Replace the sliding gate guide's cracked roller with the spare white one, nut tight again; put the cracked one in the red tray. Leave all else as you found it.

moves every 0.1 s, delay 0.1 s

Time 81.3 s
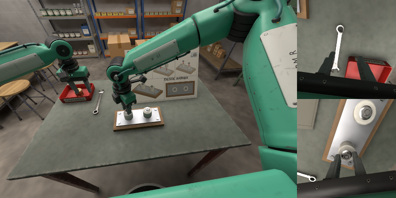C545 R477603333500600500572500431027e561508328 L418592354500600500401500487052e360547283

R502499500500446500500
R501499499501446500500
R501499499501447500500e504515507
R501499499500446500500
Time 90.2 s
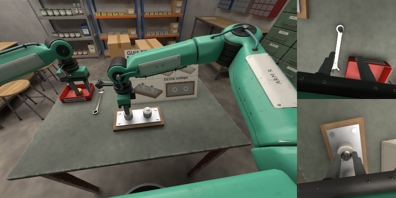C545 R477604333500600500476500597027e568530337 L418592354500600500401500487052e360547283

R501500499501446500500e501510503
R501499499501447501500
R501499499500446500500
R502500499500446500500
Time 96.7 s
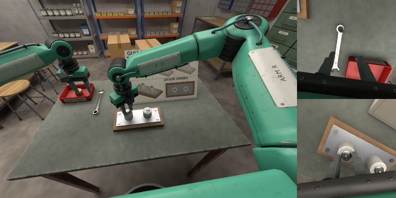C545 R477604333500600500562500578027e567524336 L418592354500600500401500487052e360547283

R501500499500446500500e502513504
R501499499501446500500
R501499499501446500500
R502499499500446500500
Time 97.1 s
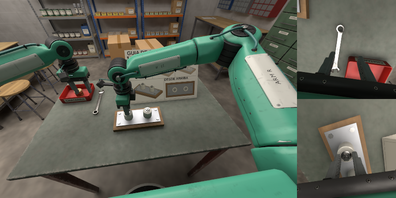C545 R477604333500600500476500597027e568531338 L418592354500600500401500487052e360547283

R502499500500446500500e503512503
R501499500500446500500
R501500499500446500500
R501500499500446500500e501509502
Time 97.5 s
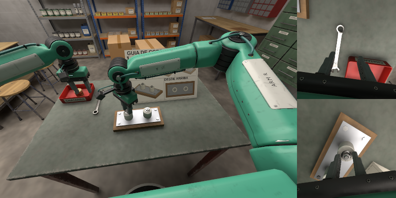C545 R477604333500600500419500559027e569535339 L418592354500600500401500487052e360547283

R501499499500446501500
R501499499500447500500
R502500499501447500500
R501499499501446500500e499506501
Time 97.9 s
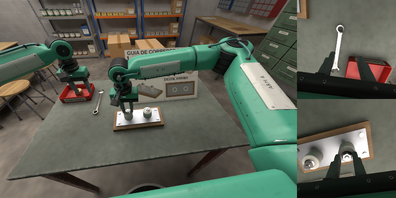C545 R477604333500600500402500482027e569538339 L418592354500600500401500487052e360547283

R501499499500446500500
R501499499500452500500
R501500499500471500500
R501499499
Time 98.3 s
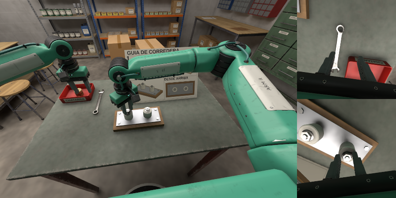C545 R477604333500600500440500420027e570542340 L418592354500600500401500487052e360547283

hold
hold
R501499499500500500473
hold
hold
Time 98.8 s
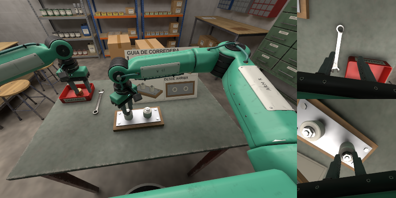C545 R477604333500600500441500419026e570542340 L418592354500600500401500487052e360547283

hold
R502499500501505500500
R502499500501524500500
R502499500500543500500e500494499
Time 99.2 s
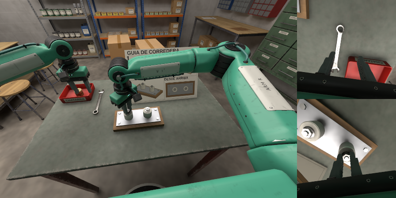C545 R477604333500600500439500421016e570542340 L418592354500600500401500487052e360547283

R502499500500551500500
R502499500500552500500
R502499500500552500500
R502499500500553500500e497490498
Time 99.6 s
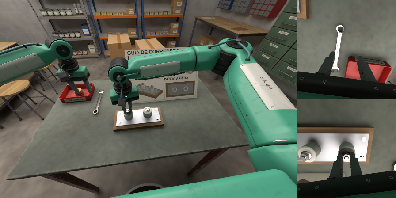C545 R477604333500600500403500477016e570539340 L418592354500600500401500487052e360547283

R502499500500553500500
R502499500500553500500
R502499500500553500500
R502499500500553500500
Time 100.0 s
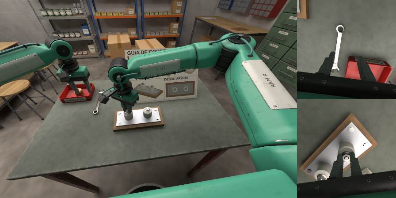C545 R477604333500600500415500552016e569535339 L419592354500600500401500487052e360547283

R502499500500553500500e499491498
R502499500499553500500
R502499500499553500500e497489497
R502499500500552500500
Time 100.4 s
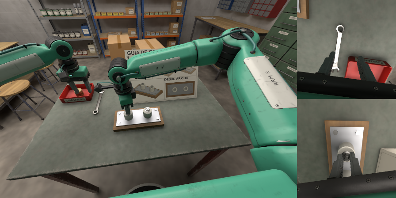C545 R477604333500600500486500599016e568530338 L418592354500600500401500487052e360547283

R502499500500552499500
R502499499500553499500
R502499499500553500500e496487496
R502499499500553500500
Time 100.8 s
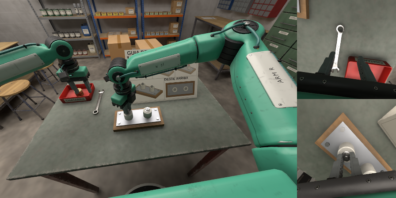C545 R477604333500600500551500586016e568527336 L418592354500600500401500487052e360547283

R501499499500552500500
R501499499499549500500
R501499499499539500500
R501499499500529500500e496491496
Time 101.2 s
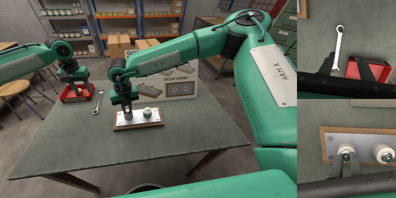C545 R477605333500600500596500527016e566521335 L418592354500600500401500487052e360547283

R501499499500524500500
R501499499500523500500
R501499499500523500500
R501499499500523500500
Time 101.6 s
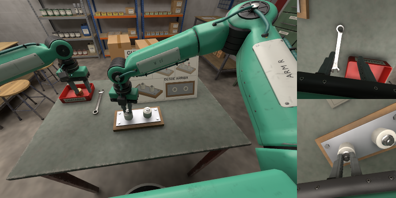C545 R477604333500600500599500487016e565517333 L418592354500600500401500487052e360547283

R501499499500524500500
R501499499500492500500
hold
hold
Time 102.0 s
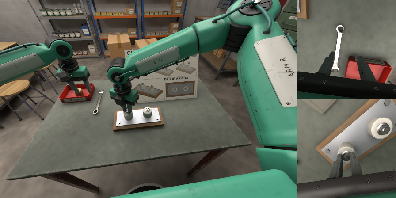C545 R477604333501600500596499472017e564516332 L418592354500600500401500487052e360547283

hold
hold
R501499500500499501517
R501497500 L502500499
R501486499500500501500 L509505501
